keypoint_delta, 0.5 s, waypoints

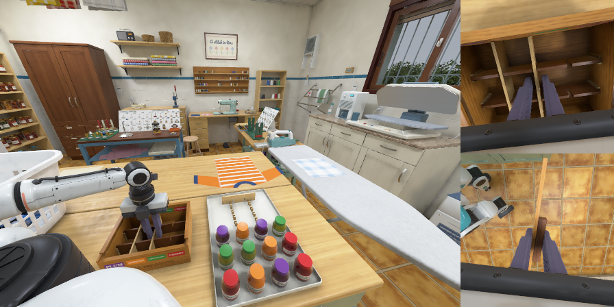R 402 245 -119, 0 100 0, 100 0 2, 19. L -273 499 383, 0 100 0, 98 0 20, 20. Base. Head 46 25. Camera 541, 0 42 91, 100 0 0

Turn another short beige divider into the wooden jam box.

R500499500519501500481501500 L505420503501501496500501506 B500500500 E499500
